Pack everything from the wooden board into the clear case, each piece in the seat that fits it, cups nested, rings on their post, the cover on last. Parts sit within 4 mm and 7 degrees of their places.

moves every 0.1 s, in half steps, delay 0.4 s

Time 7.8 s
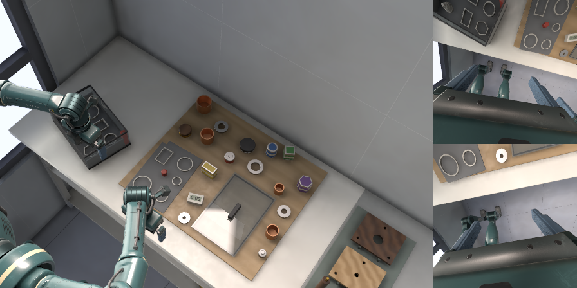C560 R460845381500600501582501443110e459769309 L415829440500600500582500443110e341782456

hold
R500506500 L500506500
R500520500e500518500 L500520500e500518500
R500536500e500536500 L500536500e500536500
R500546500e500544500 L500546500e500546500
R500548500e501544502 L500548500e501546502
R500544500e501542502 L500544500e500542500
R500532500e499540498 L500532500e499536498
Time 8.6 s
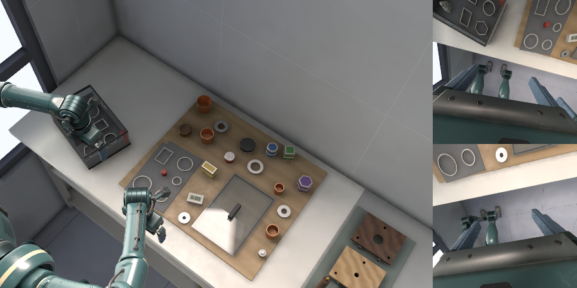C560 R460849381500600501582501443110e459771309 L414832440500600500582500443110e341784456

R500516500e499526496 Le499522498
hold
L500500500
hold
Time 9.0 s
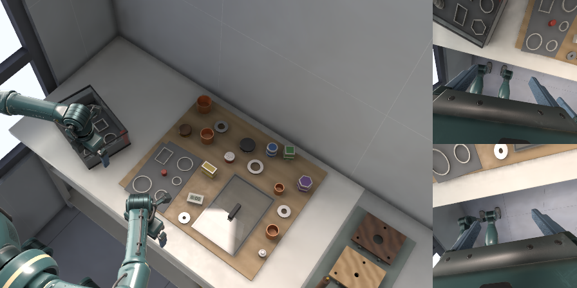C560 R460858381500600501582501443110e460780309 L415841440500600500582500443110e341794456

L500502500
hold
B500498504
B499495511
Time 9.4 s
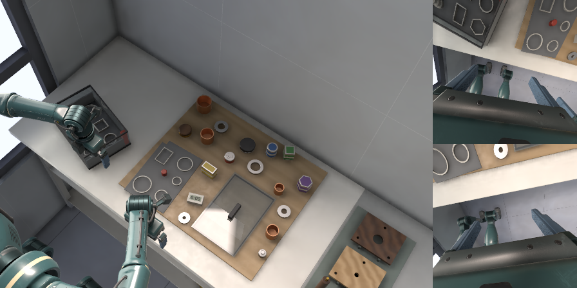C560 R460859381500600501582501443110e459784309 L415843440500600500582500443110e341796456

B499492519
B498488527
B498484535
B498481543
B497478550
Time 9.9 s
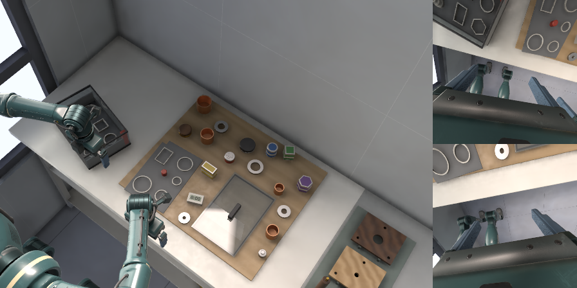C560 R460860382500600501583500444110e461784310 L414843441500600500583500444110e341796455

B497475556
B497473562
B497470567
B497468572
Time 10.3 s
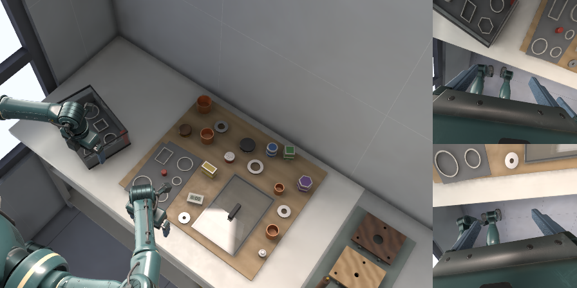C560 R461860390500600501588500453110e469784318 L409843443500600500588500453110e335796451

B497466576
B497465579
B497465580
B497464582
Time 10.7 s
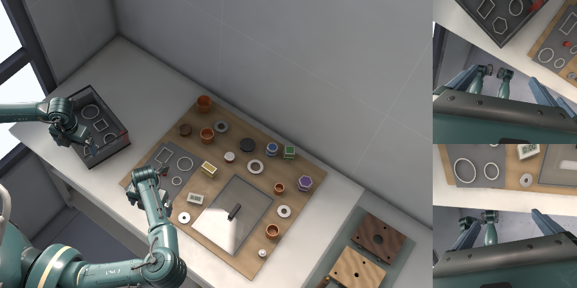C560 R461860404500600500596500470110e482784335 L400843447500600500595500470110e326796441

B497464581
B497464581
B497464581
B497466578
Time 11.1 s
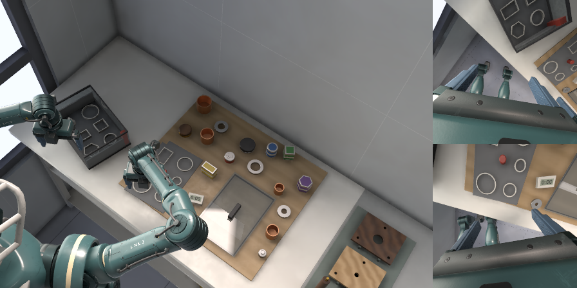C560 R457860422500600500600500494110e494784360 L388843450500600500600500493110e317796426

B497467575
B497468572
B497470567
B497473562
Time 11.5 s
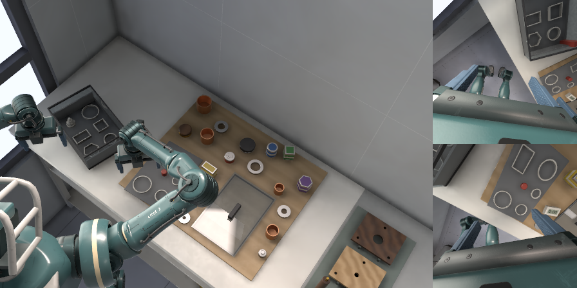C560 R449860439500600500598500519110e500784389 L375843449500600500598500518110e312796408

B497476555
B497478549
B498482542
B498485534
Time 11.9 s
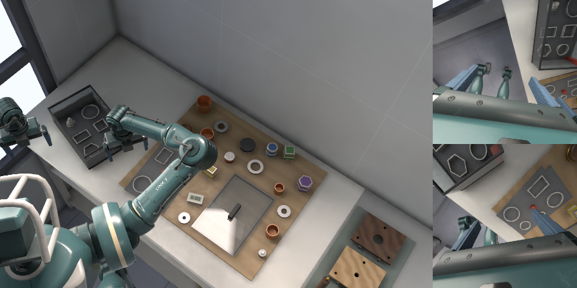C560 R438860453500600500592500540110e499784414 L364843446500600500592500539110e312796392

B499488526
B499492518
B499496510
hold
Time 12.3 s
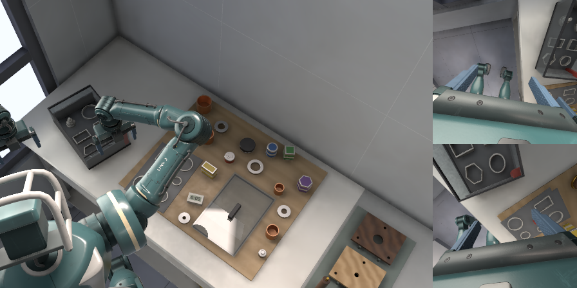C560 R429860460499600500585501553110e495784432 L357843442500600500585500553110e313796381

hold
hold
hold
hold
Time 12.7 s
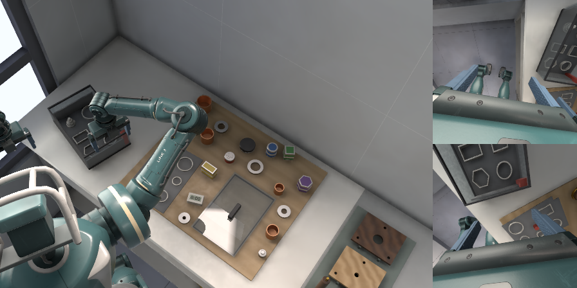C560 R425860463499600500581501558110e493784438 L354843441500600500582500558110e314796377

hold
R504498505
R508494512502502499500
R514488523506502498500e506494492
R522484533508504497500e508490487
R529478541510506499500e512492485
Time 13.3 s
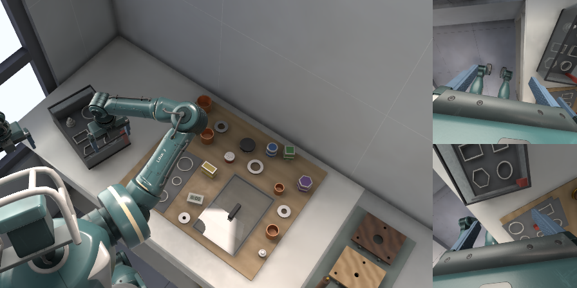C560 R425860463499600500581501558110e493784438 L354843440500600500582500558110e314796377

R537472547512506498500e515492482
R547468552511506496500e516492480
R557462557513508496500e520492477
R567456560515510495500e522490471
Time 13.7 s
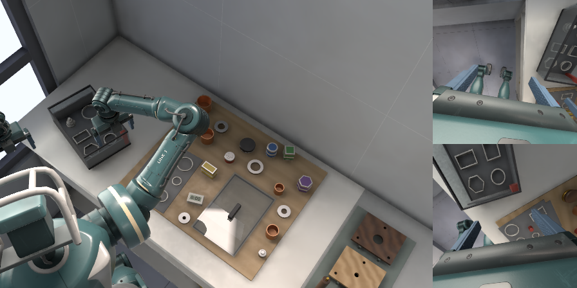C560 R429857469500600504583497556110e494783437 L354843440500600500582500558110e314796377

R577454560515512495500e524494471
R589450559515514495500e527496468
R600448553515514495500e528498465
R611446547515516493500e530500463
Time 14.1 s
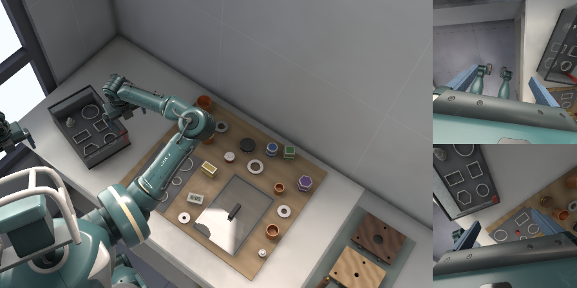C560 R440849480503599514585490551110e498781432 L354843440500600500582500558110e314796377

R623446541513518494500e531504460
R633450531511518494500
R639456518509520495500
R642464507507520496500
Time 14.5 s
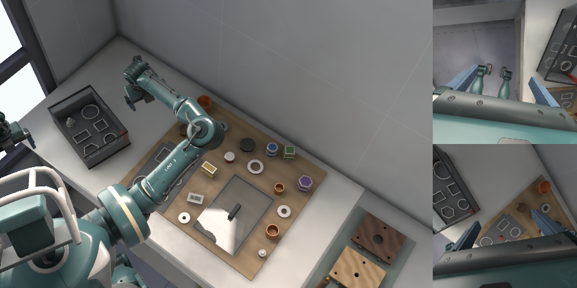C560 R460839493508597524590483541110e504781425 L354843440500600500582500558110e314796377

R648472494503520497500e531522462
R646482482502520499500e532530464
R645494472498520501500e530532464
R639506462496520501500e527534468
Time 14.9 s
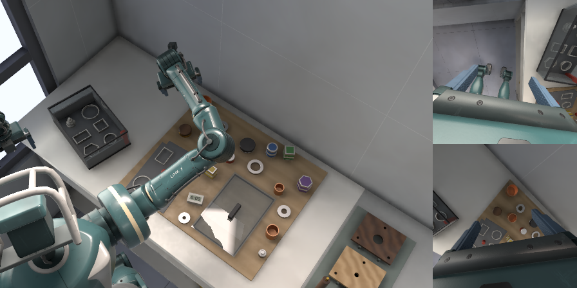C560 R488829499515595529594477527110e511783416 L354843440500600500582500558110e314796377

R628518455494518502500e525534473
R618530450493516504500e523538473
R610538446492516507500e521538480
R599546443490514508500e519544481
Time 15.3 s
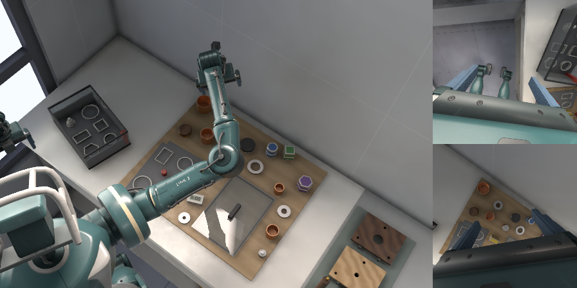C560 R519826495518595527597478513110e518789408 L354843440500600500582500558110e314796377

R584552442488512508500e515542482
R572556444488510508500e512540485
R560556446488508508500e510534492
R549556450489506510500e508534493
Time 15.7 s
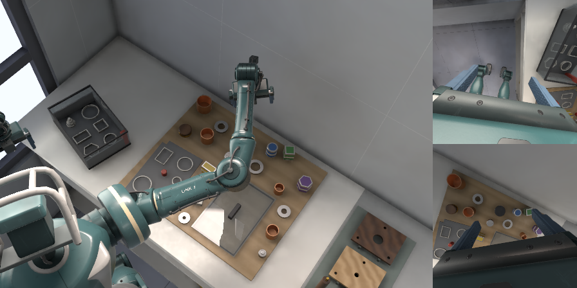C560 R544832485516597520598483503110e523797402 L354843440500600500582500558110e314796377

R540552455489506510500e505534496
R531548460491504510500e505528496
R524546464491504510500e501528497
R519540468492502507500e501526497
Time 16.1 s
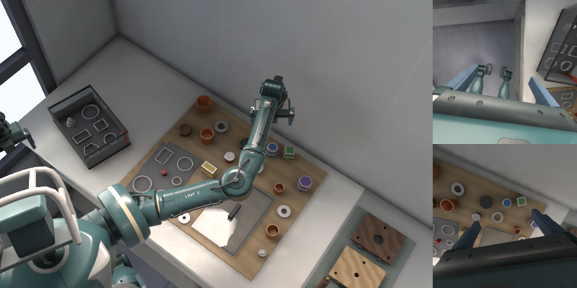C560 R558843475512599512599489498110e526806399 L354843440500600500582500558110e314796377

R513532475494502506500e501522497
R510524480496502506500e502512499
R506518487497500503500e500508500
R502512493
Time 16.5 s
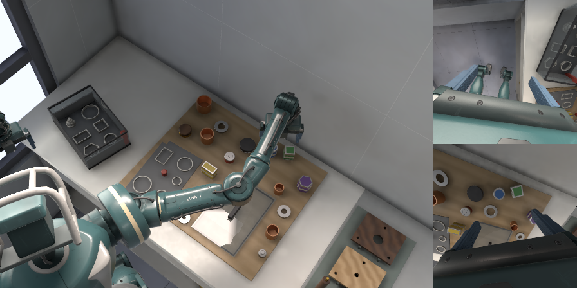C560 R566855465504600503600497495110e527813398 L354843440500600500582500558110e314796377

R501504496498500501500
hold
R501500502
hold
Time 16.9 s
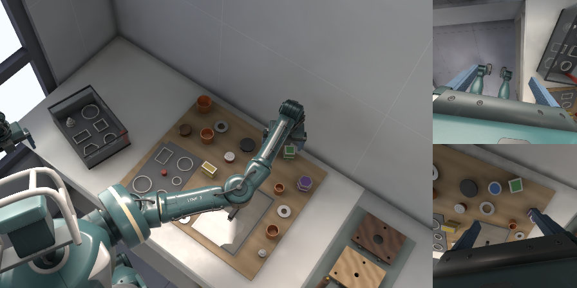C560 R567860462500600500600500495110e528816398 L354843440500600500582500558110e314797377

hold
hold
hold
hold
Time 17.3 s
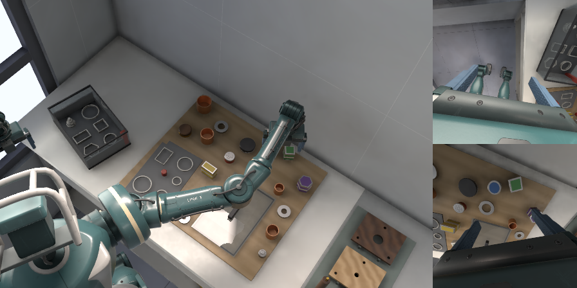C560 R568860462500600500600500495110e528816398 L354843440500600500582500558110e315797377

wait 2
R503498501500506500500
R503496503501514497460
R506496506501522496460
R509496508501530496460
R510498509500534494460
R510498511500536494466
